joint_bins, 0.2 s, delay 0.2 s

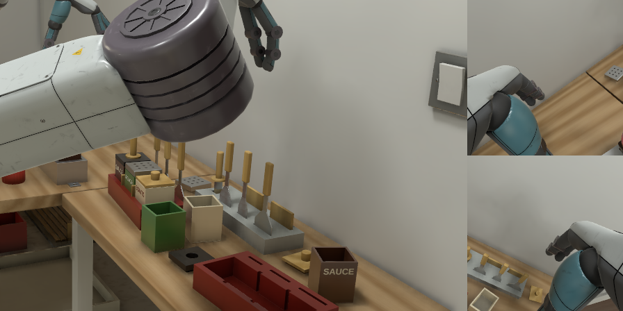R joints 152 38 -79 107 82 -97 68, 706 -60 340, 0 0 -100, 100 0 0, 119, tips 21 -14 152, 30 130 154, 6 130 155. L joints 85 79 -7 115 82 -98 26, 603 501 264, 0 0 -100, -100 0 0, 119, tips 21 14 152, 30 -130 154, 6 -130 154. Torso joints 274. Base. Camera 213 -1083 516, 43 85 -29, 90 -43 7

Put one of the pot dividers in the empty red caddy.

128 128 128 128 128 128 128 255 128 128 128 128 128 128 128 128 128 128 128 128 128 128 128 128 255 128 128 128 128 128 128 128 128 128 128 126 132 128
